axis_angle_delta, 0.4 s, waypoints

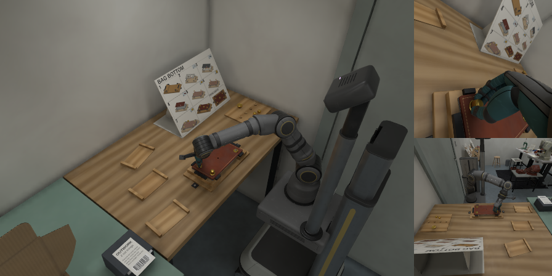R 426 272 57, -1 1 -100, 65 -76 -1, 9, tips 13 26 104, 19 48 105, 5 48 106. Base. Camera -179 1008 1006, 46 -60 -65, -79 -62 1

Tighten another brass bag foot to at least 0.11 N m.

position: -0.2 0.1 -0.1; rotation: -0.04 0.00 -1.00 26.3; gripper: 0.0; thumb: 0.2 1.2 -0.4; index: -0.1 -0.6 -0.2; middle: 0.0 -0.8 -0.4
base: 0.0 0.0 0.0
